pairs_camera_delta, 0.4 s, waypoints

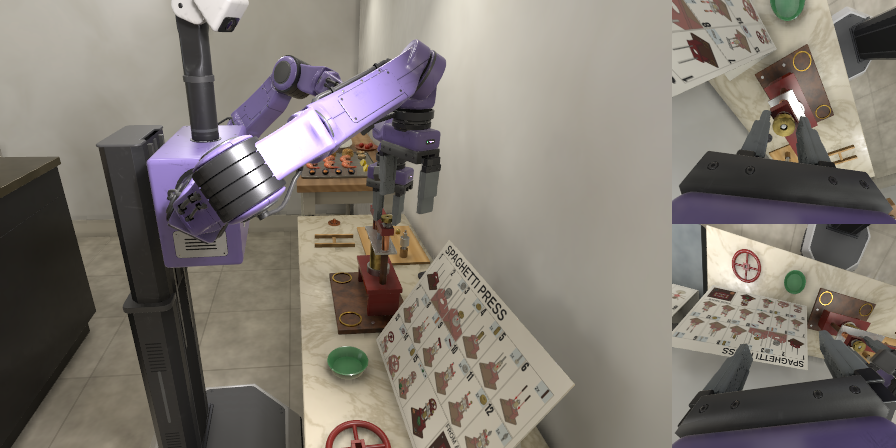R 123 -49 745, -1 91 41, -51 -36 78, 94. L 121 -17 991, -2 91 41, -84 -24 49, 38. Base. Camera 673, 1 -91 -41

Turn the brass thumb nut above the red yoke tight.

R: position x=+0 y=+0 z=+0 | L: position x=+0 y=+0 z=+1 rotation rx=+0.1 ry=-3.4 rz=-1.7 grip=-38
